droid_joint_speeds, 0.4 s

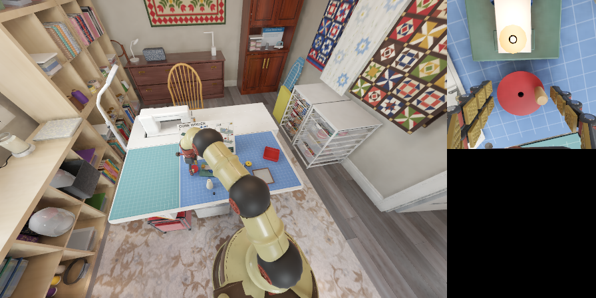R joints -18 48 29 62 0 41 127, 698 222 29, 0 0 -100, -95 32 0, 88. Torso joints 255. Camera 55 174 988, 61 -18 -77, -28 -96 0

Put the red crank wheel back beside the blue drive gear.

[0.00, 0.00, 0.00, 0.00, 0.00, 0.00, 0.00, 0.53, 0.000]
